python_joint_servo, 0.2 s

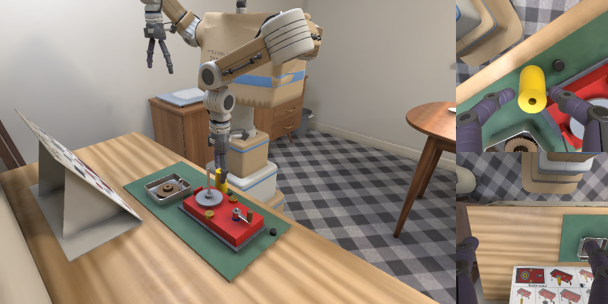R joints 143 21 -103 119 -70 45 101, 288 -153 338, 0 0 -100, 0 100 0, 126, tips 0 -74 146, 0 74 147. L joints 102 29 -121 115 -63 -2 54, 336 231 72, 0 0 -100, 48 88 0, 40, tips 0 28 146, 0 -29 146. Torso joints 503. Base. Camera 801 765 522, -60 -65 -47, -73 68 0
right.servo_j([2.497, 0.366, -1.802, 2.084, -1.216, 0.783, 1.763])
right.gripper.move(0.126)
right.move_thumb(0.000, -0.074, 0.146)
right.move_index(0.000, 0.074, 0.147)
left.servo_j([1.780, 0.514, -2.115, 2.015, -1.095, -0.042, 0.947])
left.gripper.move(0.040)
left.move_thumb(0.000, 0.028, 0.146)
left.move_index(0.000, -0.029, 0.146)
torso.move(0.503)
base.move(0.000, 0.000, 0.000)

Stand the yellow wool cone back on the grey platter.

left.gripper.move(0.033)
left.move_thumb(0.000, 0.023, 0.146)
left.move_index(0.000, -0.025, 0.146)
